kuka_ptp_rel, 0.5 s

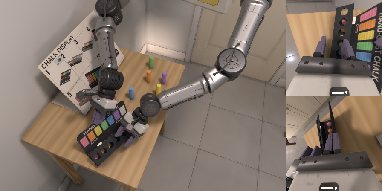R joints 72 10 -91 52 40 -46 -102, 764 -62 121, 69 5 -72, -17 -96 -23, 1. L joints 65 12 -86 51 -142 33 57, 756 56 80, 71 -23 -67, -18 -97 15, 44. Torso joints 350. Base. Camera 1025 329 867, -50 -33 -80, -55 83 0

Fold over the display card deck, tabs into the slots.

R: PTP_REL {A1 1.20, A2 -5.14, A3 -1.96, A4 -5.87, A5 0.69, A6 -4.50, A7 -4.09}
R: GRIP(0.0)
L: PTP_REL {A1 -3.37, A2 -0.28, A3 2.37, A4 -7.27, A5 32.62, A6 -15.61, A7 -20.95}
